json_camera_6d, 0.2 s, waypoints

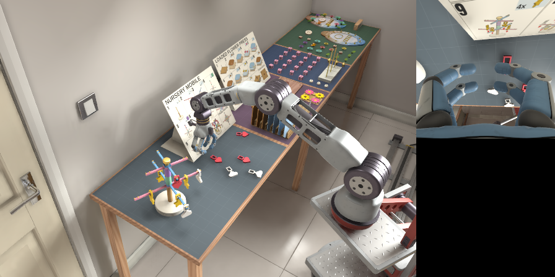R -15 55 1768, 5 85 52, 62 -44 65, 29, tips 18 -23 131, 18 23 131, -18 22 130, -18 -22 131. Base. Camera 2047, 0 -76 -64
{"arm": {"position": [-0.015, 0.055, 1.768], "rotation": [-0.782, -0.288, 0.553, 0.621, -0.436, 0.651], "gripper": 0.029, "thumb": [0.018, -0.023, 0.131], "index": [0.018, 0.023, 0.131], "middle": [-0.018, 0.022, 0.130], "ring": [-0.018, -0.022, 0.131]}, "base": [0.000, 0.000, 0.000]}

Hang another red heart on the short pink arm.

{"arm": {"position": [0.020, 0.066, 1.805], "rotation": [-0.765, -0.231, 0.601, 0.627, -0.482, 0.612], "gripper": 0.029, "thumb": [0.018, -0.023, 0.130], "index": [0.018, 0.023, 0.131], "middle": [-0.018, 0.022, 0.130], "ring": [-0.018, -0.023, 0.131]}, "base": [0.000, 0.000, 0.000]}
